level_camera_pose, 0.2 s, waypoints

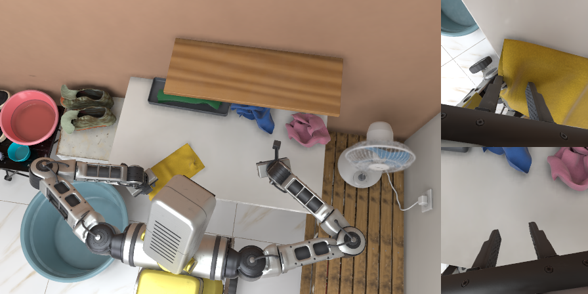R 152 1398 427, -6 90 44, 98 -3 18, 46. L -321 1526 366, 2 100 2, 78 -3 62, 38. Base. Camera 2320, -2 94 33, 100 2 0
R538849357494590544598497518046 L420882341502600502578497562038 B500500500

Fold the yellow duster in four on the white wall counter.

hold
